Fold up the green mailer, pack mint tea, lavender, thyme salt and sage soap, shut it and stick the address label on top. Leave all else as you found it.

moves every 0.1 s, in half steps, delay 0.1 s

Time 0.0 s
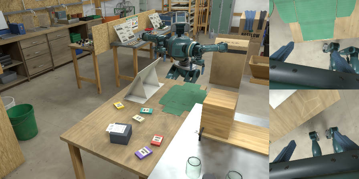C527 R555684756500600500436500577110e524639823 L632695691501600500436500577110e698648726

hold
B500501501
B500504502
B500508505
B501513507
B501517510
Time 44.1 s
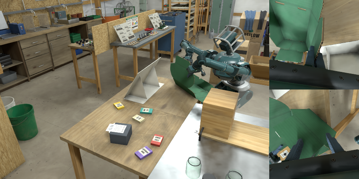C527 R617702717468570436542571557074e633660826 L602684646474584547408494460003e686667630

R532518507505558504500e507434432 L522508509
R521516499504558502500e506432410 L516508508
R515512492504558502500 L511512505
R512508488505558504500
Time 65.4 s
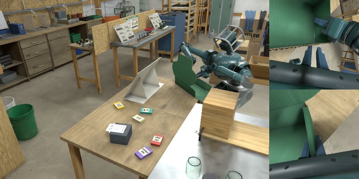C527 R601722709453587485462496593011e623662791 L634709700443565551498437577013e708684611

hold
hold
hold
hold
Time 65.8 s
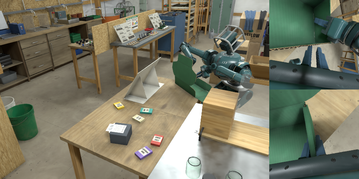C527 R601722709453587485462496593011e623662791 L634709700443565551498437577013e708684611

hold
hold
hold
hold
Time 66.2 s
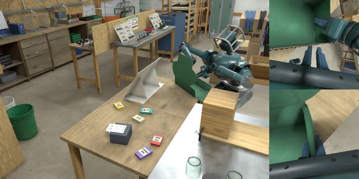C527 R601722709453587485462496593011e623662791 L634709700443565551498437577013e708684611

hold
hold
L519466471512490486525
L542434442524482469500
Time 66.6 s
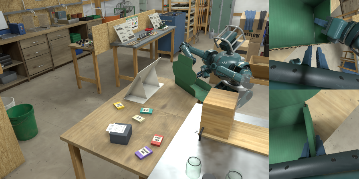C527 R601722709453587485462496593011e623662791 L635708700444565551497436577013e708684611

L545434422531474459500e579490481
L529460409534472452500e570502485
L503476390538470450500e552512490
L479482374538470450500e528516493
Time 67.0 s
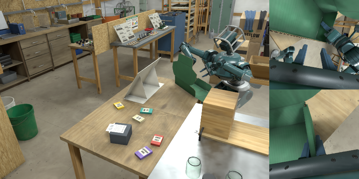C527 R601722709453587485462496593011e623662791 L642696683453568556463427558038e722683608

L465488367538470450500e505508498
L459492371538470450500
R492536503503500504509 L461498383538470450500
L466506397538470450500
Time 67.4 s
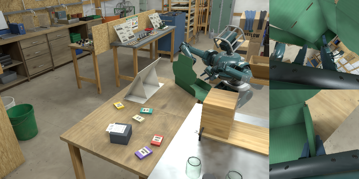C527 R601722709453587485462496592011e623662791 L636694656464567565429435526038e725685607

L470514407539468448500
L472524413539468448500
L468530420539468448500
L462534428536468449500
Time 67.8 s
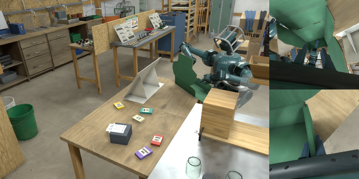C527 R601722709453587485462496592011e623662791 L630696637471559575407463493038e718686608

L450536438534470452500
L441540449531474459500
L441542475522480468500
L450544507515488478500
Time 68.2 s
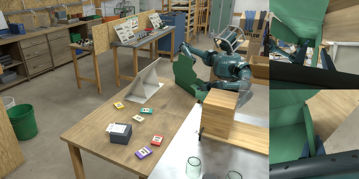C527 R601722709453587485462496592011e623662791 L620703625472549582405498469038e704688613

L460542536508494488500
L468542551e503512499
L473538560
L476536557
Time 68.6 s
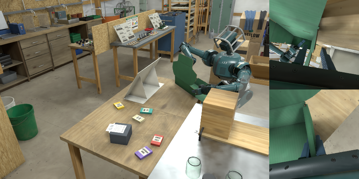C527 R601722709453587485462496592011e623662791 L613711633472547584406507465038e697691616

L483526539
L492512516
L497504501500498500500
hold
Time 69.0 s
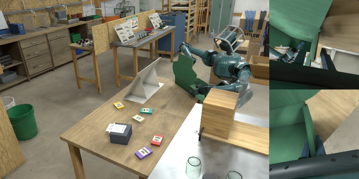C527 R601722709453587485462496592011e623662791 L611715640472547584406506465038e698693615

hold
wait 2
L494504499
L492506498
hold
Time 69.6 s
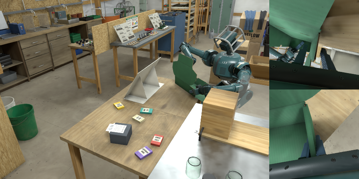C527 R601722709453587485462496592011e623662791 L611715640471547583407506465038e699693615

hold
L498504499501500498493
L500504500
L503504499501498498493
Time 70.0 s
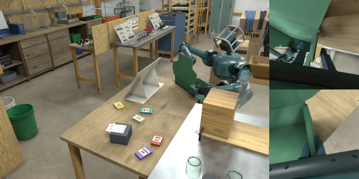C527 R601722709453587485462496592011e623662791 L611715640472547583407506465035e698693615

L503502499501498498493
L503502499500498496493
L500502500499498497493
L500504500500498500493
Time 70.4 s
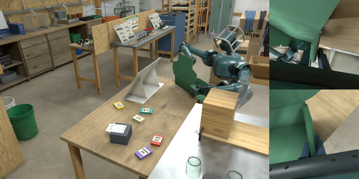C527 R601722709453587485462496592011e623662791 L612715640471547583407508464021e700693614

L500504500500500504493
L502504501497500510494
L504502502495500511496
L504502502495500511497
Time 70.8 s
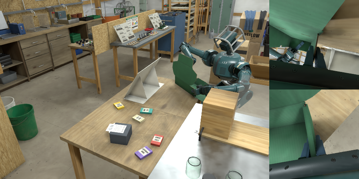C527 R601722709453587485462496592011e623662791 L612715640469547583407504463006e702694613

R491536505 L505502504494502513500
L505504504494502513500
hold
R491536505 L498506504498502504497
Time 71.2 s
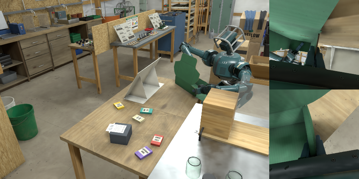C527 R601722709454587484461497592011e623662792 L614715640465548580408495462003e706694611

hold
hold
R490536506507504508500
R489538508509504509500
R489538508513504509500
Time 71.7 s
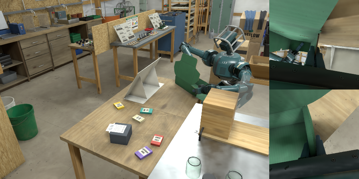C527 R601722709454587484461496592011e623662792 L614715640464548580408495462002e707694611

R488538510515504510500 L498504504
R488540510517504511509
R489540513517506511500
R489540513515508510509
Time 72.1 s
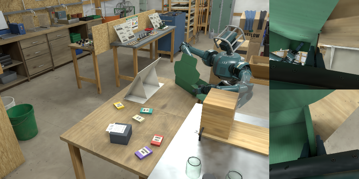C527 R601722709453587486459492591014e623661790 L614715640464547580408495462002e707694611

R490540511512508508509
hold
R488540510508506506509
hold
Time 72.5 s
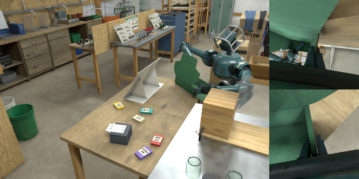C527 R601722710452587489460489591016e623661789 L614715640464548580408495462002e707694611

L498504504499504502500
hold
hold
hold
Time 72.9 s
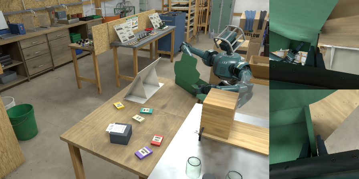C527 R601722710451587489460489591017e623661789 L614715640464548580408495462002e707694611

hold
hold
hold
hold
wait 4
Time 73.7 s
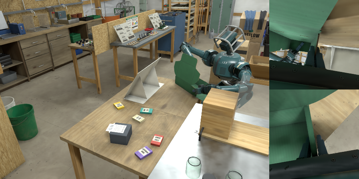C527 R601722710451587489460489591017e623661789 L614715640464548580408495462002e707694611

hold
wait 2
R489534508505506507505
R490528506502506505500
R491522505500506504500
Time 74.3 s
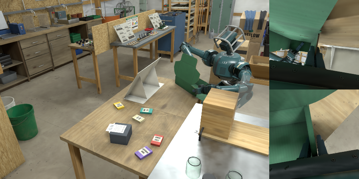C527 R601722710452587489460489591016e623661789 L614715640465548581408495462002e707694611

R491518505500504504505
R491516505
R490516506502502505505
hold
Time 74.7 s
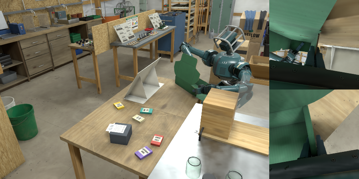C527 R601722710453587488462492592014e623661790 L614715640465548581407495462002e707694611

hold
R491522505
R491526505
R491532505e501500489
R491536505e499502488
R490542506
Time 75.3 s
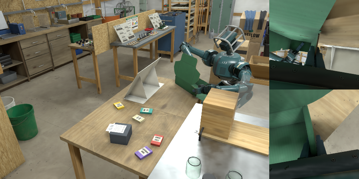C527 R601722710453587487462493592013e623661790 L614715640465548581407495462002e707694611

R490546506
hold
R490546506505502507505
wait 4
R493536505504502506517
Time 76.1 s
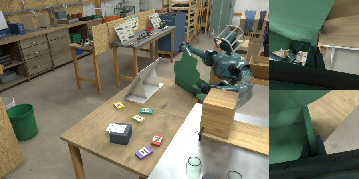C527 R601722710453587487462494592013e623661790 L614715640465548581407495463002e707694611

R494524504499502506500
R496512503496502505500
R497502501492502503500
R500492500490502502500
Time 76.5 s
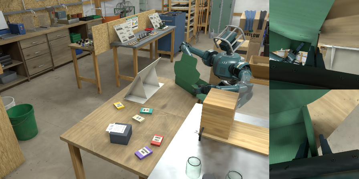C527 R601722710454588485463496593030e623661791 L614715641465548581407495463002e706694611

R500484500490502502500
R501484498
hold
hold
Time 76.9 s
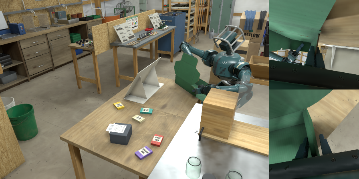C527 R601720710454587482464500593030e623661793 L614715641465547581407495463002e706694611

hold
hold
hold
R500504500
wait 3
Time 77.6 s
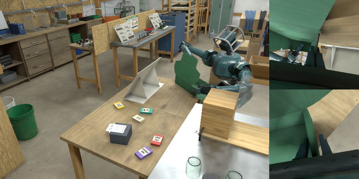C527 R601720709453587482464500593030e623661793 L614715641465547581407495463002e706694611

L502500492496500503512
L506494483
L518474453
L532454431496502503500
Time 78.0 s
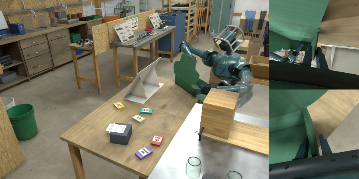C527 R601720709453587482464500593030e623661793 L615713637465547581407494463014e707693611

L546446433487512509500
L556452458472526515500
L572458493460538523500
L582466518455546529500
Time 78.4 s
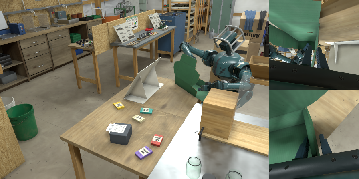C527 R601720709453587482464500593030e623661793 L624704627471555578404483476014e709689610

R500500500 L580480532451548532500e560476487
L569492541451550532500
L560498545452550530500
L557498543452548530500
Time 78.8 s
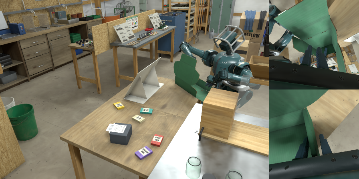C527 R601720709453587482464500593030e623661793 L640700634481574564410460520014e720684608

L554500544452548530500
L554500549452548530500
L552502557452548530500
L552506568452548530500
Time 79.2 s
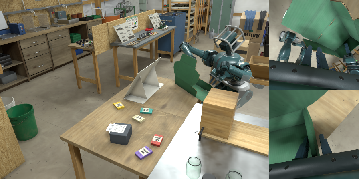C527 R601720709453587482464500593030e623661793 L651700643481589542434457562014e728683607

L545514591453546528500e511486501
L533522605458542526500e489480504
L519516576474528516500e482482505
L507506530
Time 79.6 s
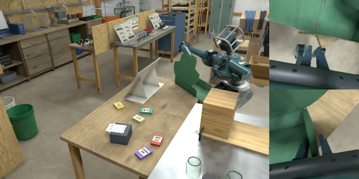C527 R601720710453587482464500593030e623661793 L660703662472594519467472590014e730680607

hold
hold
hold
L500502500500500500500
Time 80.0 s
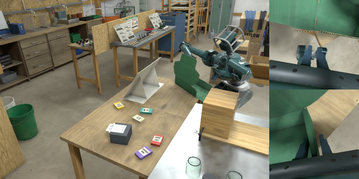C527 R601720709453587482464500593030e623661793 L660703663472594519468473591014e729679608

R500502500500500500470 L498526499500500500486
R500504500 L497568496
R500508500500498500500 L494584477499500497500
R500508500 L484560450496500494500
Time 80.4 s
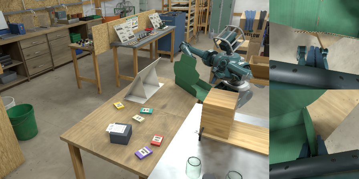C527 R601721709453587482463500593010e623661793 L660714661473594519469473591000e731684607

R501508503 L465528436495498491500
R501508503500500500500 L440512440494498490500
L424504460494498490500e430484510
L412502488494498490500
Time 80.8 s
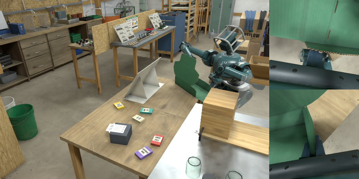C527 R601721709453586481463500593009e623661794 L651718651478596515466478591000e728685607

L416500521494498490500
L431502551494498490500
L456500572494498490500
L486500584494500490500
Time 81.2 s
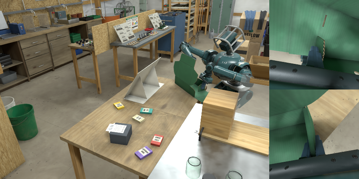C527 R601721710453586482464500593009e623661793 L636718656486598511464484592000e709681612

L511500581495500493500
R500508500 L527500569496500494500
L525500545498500495500e485484513
hold
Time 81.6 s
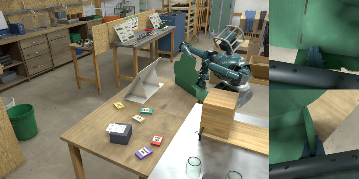C527 R601721709453586481462500592009e623661794 L638718671491599507463490592000e698678617

L495478488500500500500
L477438455504500506500
L472416424519502511500
L483428403540504518500
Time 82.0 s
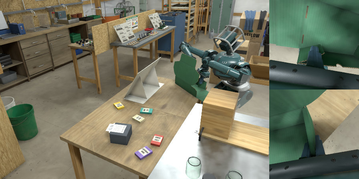C527 R601721709454587481462500593009e623661794 L636710667489599509463487592000e698675618

L492460389558498517500
L491492382563488513500
L479520383564480507500
L469540385564476502500e524546487
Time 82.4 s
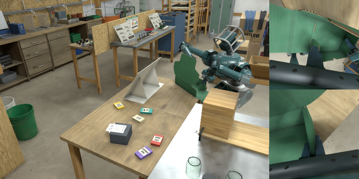C527 R601721710454587481463500593009e623661794 L633703644479586546462449577000e713683610

L453546401556478499500
L432544429544482497500
L417540455533486496500
L416534490525490494500
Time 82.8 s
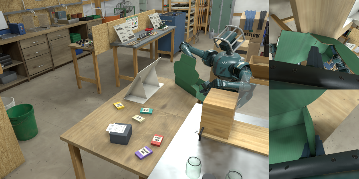C527 R601721710454587481463500593009e623661794 L622712626471564571452426547000e711692610

L421524526519492494500
L452512552508496497500
L494504562497500505500
L534500557486504520500
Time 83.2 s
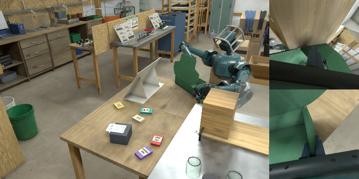C527 R601721710454587481463500593009e623661794 L610716632469556576449422537000e696695616

L556498550477510533500
R500508500 L559500549465514539500
L545502553450514538500
L525504563438512532500e546474487
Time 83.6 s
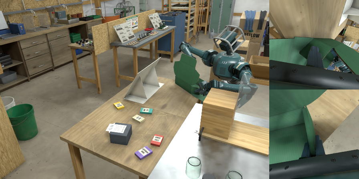C527 R601721709454587481462500592009e623661794 L620716642460562567470422555000e714697609

L506504570431506522500e507458499
L484504570430500510500e459456511
L462504564435492501500e418452527
L447502550446486496500
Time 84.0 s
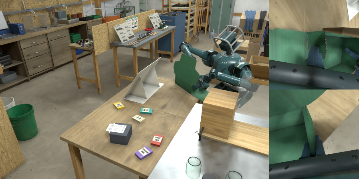C527 R601721710454587481462500593009e623662794 L620717655452581533482454587000e716690608

L444500533459484493500
L457500515474488494500
L479500506
L515474496504500495500
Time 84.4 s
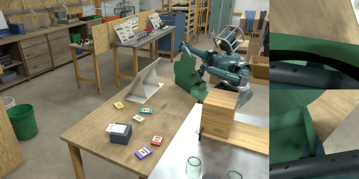C527 R601721710454587481463500593009e623661794 L610717661453588506473479594000e698682616

L554432489517504488500
L575414465529508485500
L576426435539510484500
L573452409545508484500
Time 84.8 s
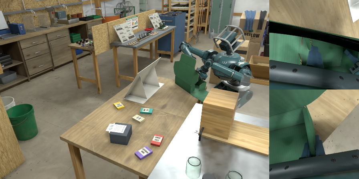C527 R601721710454587481463500593009e623661794 L621704657460590520473468591000e704680614

L572474399547504485500
L567502390547498485500
L563530384545494486500e571530483
L558556386543490485500e562534488
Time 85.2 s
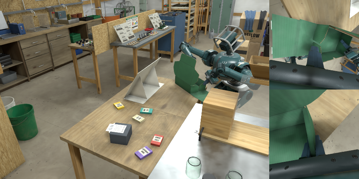C527 R601721710454587481463500593009e623661794 L637702632470580552468441574000e723687607

L552572394543488485500e544538492
L540590413537488487500e527536495
L530606434527490491500
L514604471516494494500
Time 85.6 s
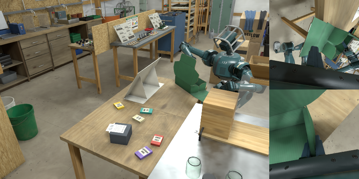C527 R601721710454587481463500593009e623661794 L646717615472568568458428554000e729693606

L496588509
L482556540
L476522557
L477470556
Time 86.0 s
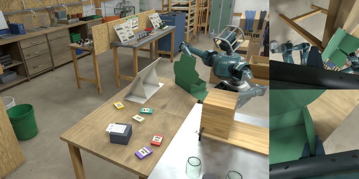C527 R601721710454587481463500593009e623661794 L645732618472564571456426550000e731698606

L482418542
L482388542
L479388548e474468503
L475398557e467464504
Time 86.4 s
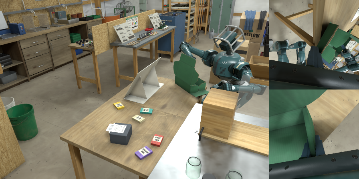C527 R601721710453587482463499593009e623661794 L641716627472565570456426550000e729695606

L469408572
L467424582
L462438591
L462456591
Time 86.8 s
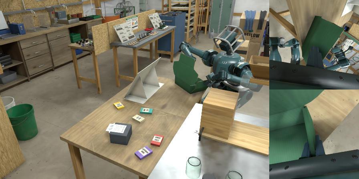C527 R601721710453586481463500593009e623661794 L634697643471566570455426551000e720688608

L462476591503502499500
L469492581
L476506562
hold
